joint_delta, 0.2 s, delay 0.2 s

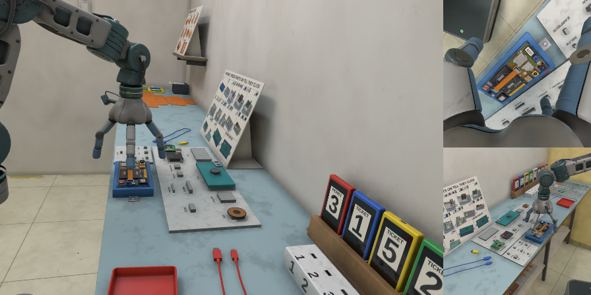R joints 60 -75 10 106 -1 63 36, 486 -50 75, 0 0 -100, 93 -36 0, 156, tips 0 -87 158, 124 0 138, 0 88 158, -123 0 139. Torso joints 429. Camera 178 -834 389, 60 74 -31, 80 -60 11

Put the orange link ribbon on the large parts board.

R500500500500500500500465t500519500i500500500m500482500r500500500
